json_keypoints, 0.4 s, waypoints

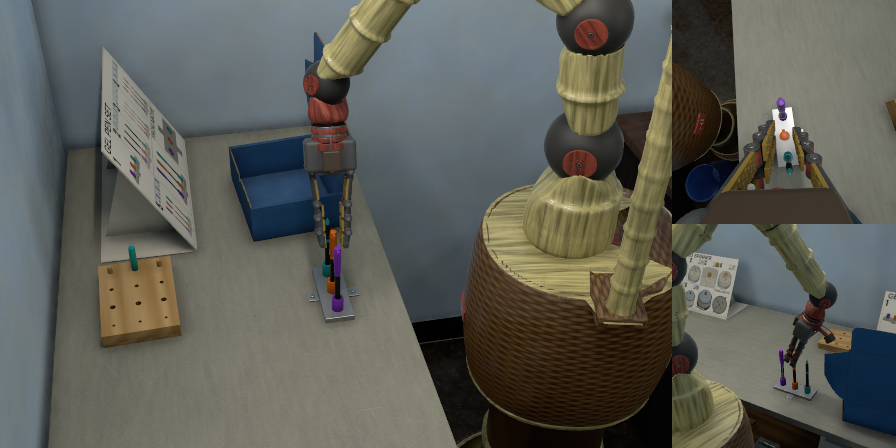R 452 -4 146, -7 40 -92, 99 16 0, 27. Base. Camera 367 1310 1193, 5 -79 -61, -100 -6 0
{"arm": {"points": [459.5, -51.6, 256.2, 428.6, -7.8, 146.3, 474.7, -0.2, 146.3]}, "base": [0.0, 0.0, 0.000]}

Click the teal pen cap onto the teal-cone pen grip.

{"arm": {"points": [464.7, -50.3, 308.5, 434.0, -7.4, 198.2, 480.4, -1.9, 197.4]}}
